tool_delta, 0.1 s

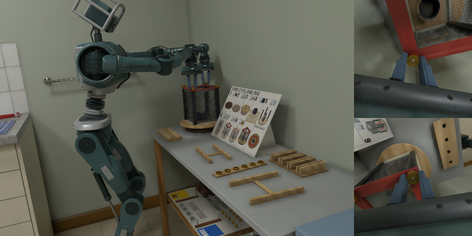R 71 226 1699, 0 100 0, -98 0 -19, 23. L 166 226 1890, 1 100 0, -98 1 18, 23. Base. Camera 1251, -2 23 97, 100 8 0

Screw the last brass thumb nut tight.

R500499500501500501513 L500501500500500501512 B500500500
